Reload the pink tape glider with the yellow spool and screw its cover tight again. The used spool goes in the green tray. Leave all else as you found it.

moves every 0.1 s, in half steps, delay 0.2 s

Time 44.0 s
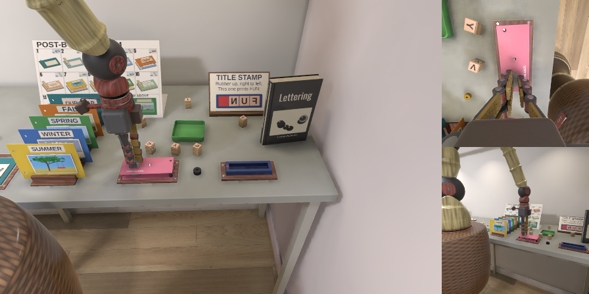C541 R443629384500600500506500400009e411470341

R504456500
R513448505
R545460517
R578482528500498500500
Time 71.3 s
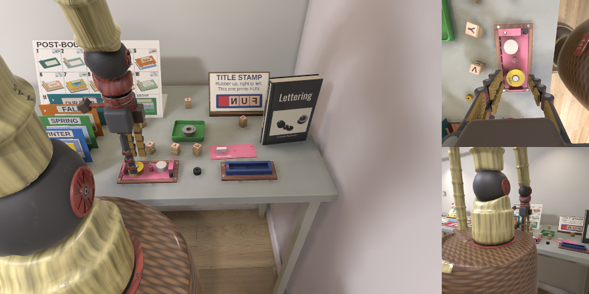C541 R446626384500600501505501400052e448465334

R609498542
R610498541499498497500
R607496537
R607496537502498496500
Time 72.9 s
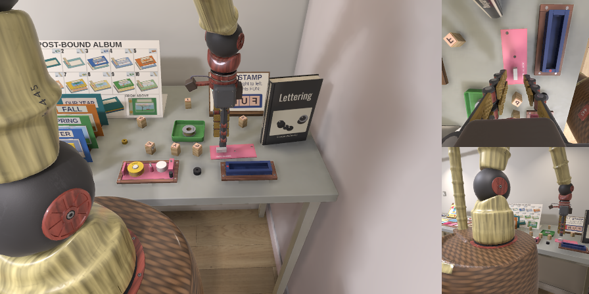C541 R503626406500600500510500400034e474473348

R499522497
R499532497
R499534497500502500500
R501530498
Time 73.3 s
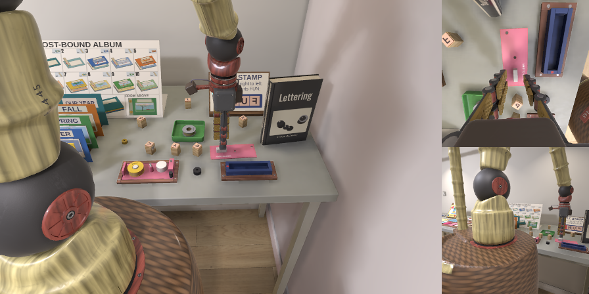C541 R503630406500600500510500400030e475475351

R501522498
hold
R499500497
hold
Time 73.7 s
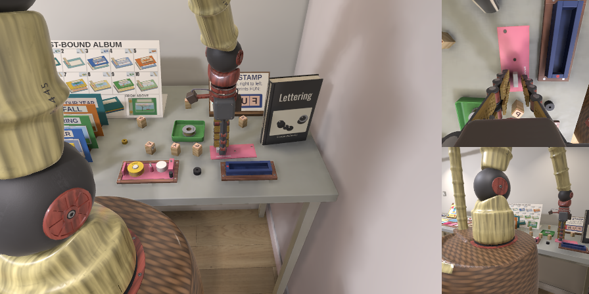C541 R503635406500600500509500400024e477478354

R499498497500500500476
hold
hold
hold
hold
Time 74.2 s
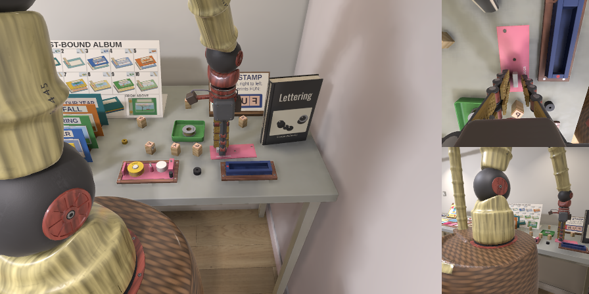C541 R503635406500600500509500400023e477478354

hold
hold
hold
hold
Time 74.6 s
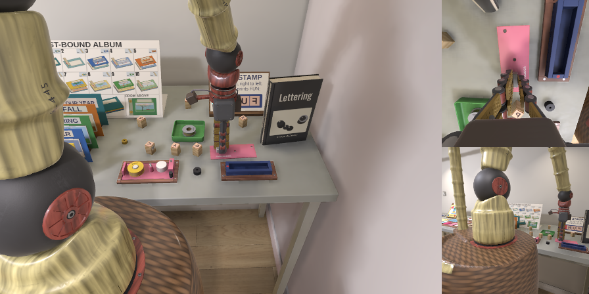C541 R503635406500600500509500400009e476478354

hold
hold
hold
R501482498
R499462497
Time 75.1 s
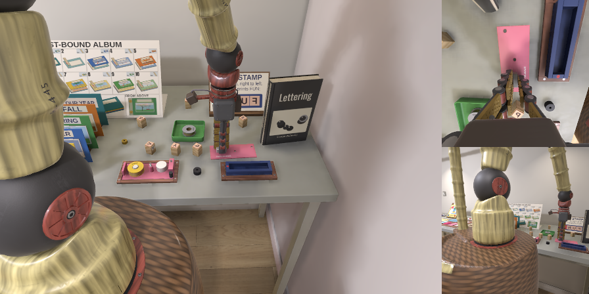C541 R503635406500600500509500400009e477478354

R493432496
R481416490
R448432479
R412466464
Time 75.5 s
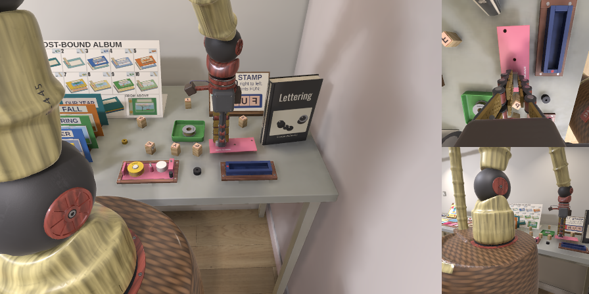C541 R501624405500600501509501400009e472471347

R393490459499502502500
R388496458
R389500457499502502500
R389500454499502502500
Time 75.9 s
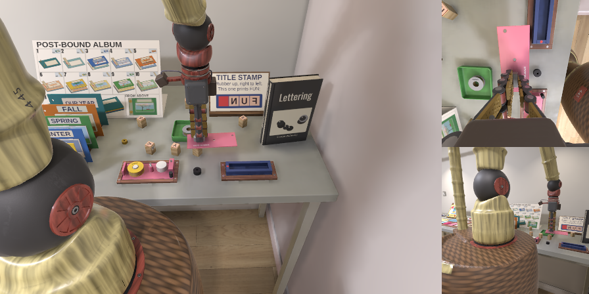C541 R481620398501600501508501400009e462466339

R390498455
R390500455500504504500
R398506457
R410514461
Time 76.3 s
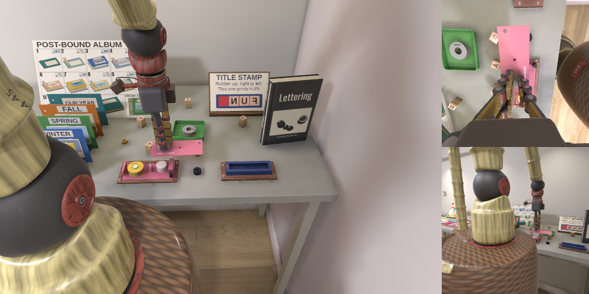C541 R458620390501600501507500400009e452463332

R439524474
R466526487499502502500
R489518494
hold
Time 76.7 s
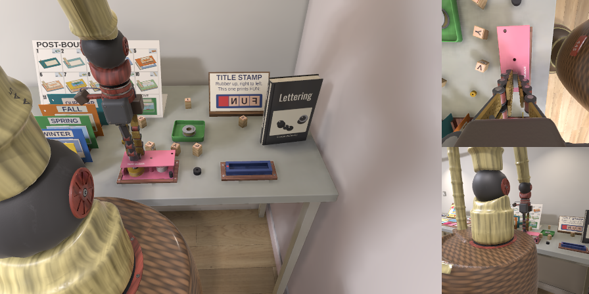C541 R445624384501600500505500400009e447464333

hold
R500496496
hold
hold
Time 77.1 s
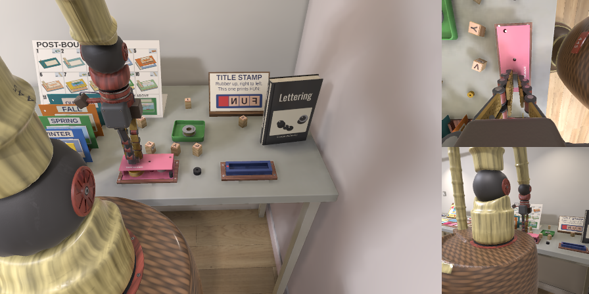C541 R444625384500600500505500400009e447464333

R503506499
R503514499
R501516498
R501512498
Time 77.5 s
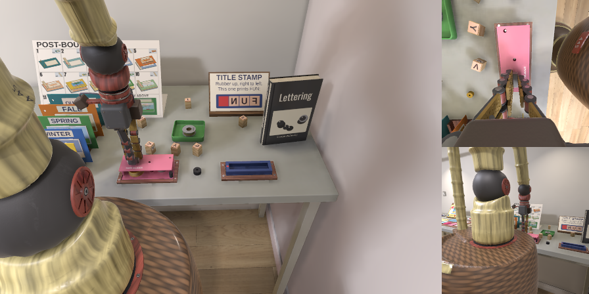C541 R444626384500600500505500400009e447465334

R502506496
hold
R502500496
hold
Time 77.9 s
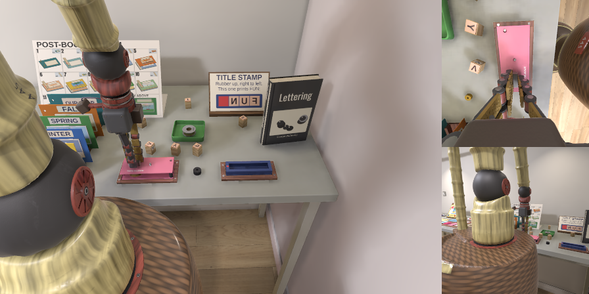C541 R444629384500600500505500400009e447466337

R502500496500500500513
hold
hold
hold
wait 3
